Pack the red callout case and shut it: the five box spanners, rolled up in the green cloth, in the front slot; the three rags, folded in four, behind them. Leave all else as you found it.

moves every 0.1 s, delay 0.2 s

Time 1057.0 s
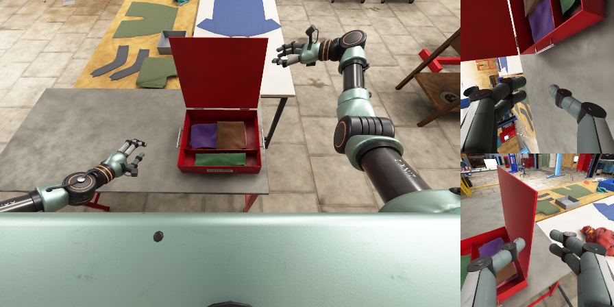C564 R545606408419540543547499588036t500473646i512526647m488526647e577586305 L411647326526553581476585453031t500525645i512476646m488476646e358558239 E500563

hold
hold
hold
hold
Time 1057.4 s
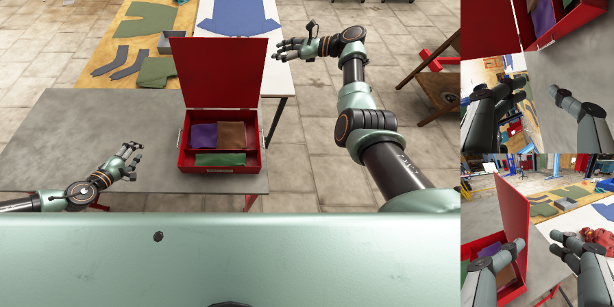C564 R545604410419539544548500588036t500473646i512526647m488526647e577585306 L409647324525549584475586457031t500525645i512476646m488476646e358557240 E500563

hold
R502499499
hold
hold
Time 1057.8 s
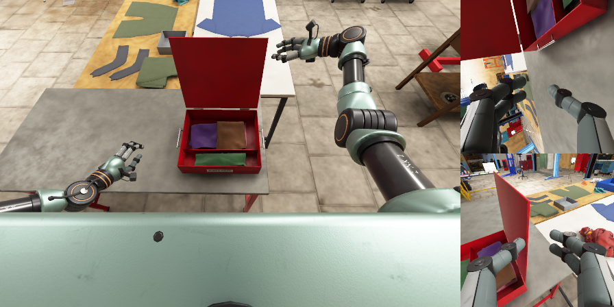C564 R545604410419539544548500588036t500473646i512526647m488526647e577585306 L409647324525549583475586456031t500525645i512476646m488476646e358557240 E500563

hold
R497500498t500501500i500499500m500499500
R494501499
R490501499501500500500
R488501499t500502499i500498499m500499499
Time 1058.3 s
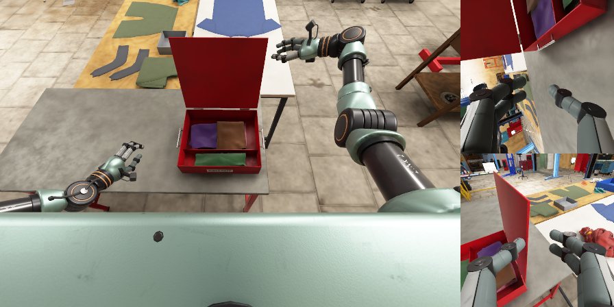C564 R544604411419539544548500588035t500474646i512526647m488525647e576585306 L409646324525549583475586456031t500525645i512476646m488476646e358557240 E500563

R486502499t500501500m500499500
R486502499t500501500
R486502499t500505499i500496499m500496499
R486502498t500504500i500497500m500497500
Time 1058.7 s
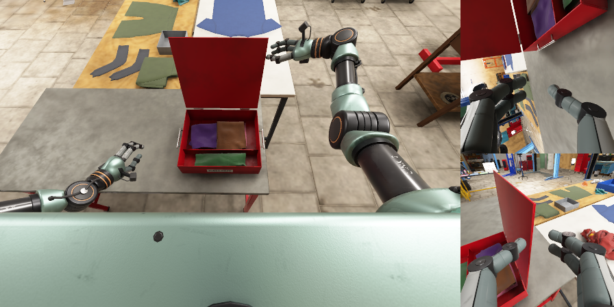C564 R538605411419539545548499588032t500475646i512524646m488524647e573587306 L409647324525549583475586456031t500525645i512476646m488476646e358557239 E500563

R486501498501499500500t500505499i500497500m500496499
R487501498t500511496i500492498m500491498
R489500498500499501500t500500501i500499500m500499500
R490500497t500505499i500496499m500496499
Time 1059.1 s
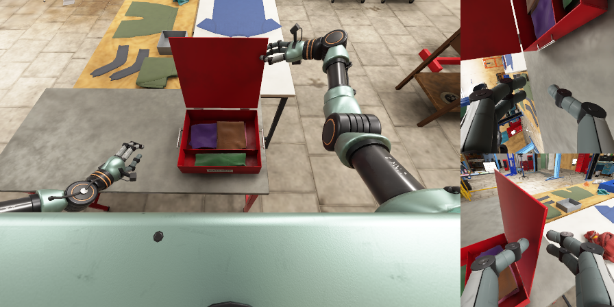C564 R532607411419538544547498588020t500482644i512520646m488519646e570588306 L409647324525549583475586456031t500525645i512476646m488476646e358557239 E500563

R493499498t500499502i500500501m500500501
R495500498t500504499i500498500m500497500
Rt500512495i500491497m500491497
Rt500501500i500500501m500500501
